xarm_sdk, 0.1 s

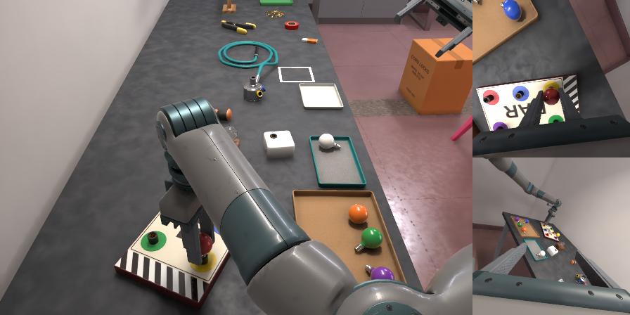R 603 -106 253, 0 97 -26, 91 11 41, 128. L 522 625 63, 0 0 -100, -47 88 0, 39. Camera 151 827 603, 62 -47 -63, -61 -79 -1
right.set_servo_cartesian([602.9, -105.5, 253.5, 122.5, -61.3, 150.7])
right.set_gripper_position(850)
left.set_servo_cartesian([521.9, 624.9, 62.7, -179.8, 0.0, -152.1])
left.set_gripper_position(256)

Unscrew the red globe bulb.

right.set_servo_cartesian([602.8, -105.7, 253.5, 122.3, -61.2, 150.8])
left.set_servo_cartesian([522.1, 625.1, 63.1, -180.1, 0.0, -115.3])
left.set_gripper_position(216)
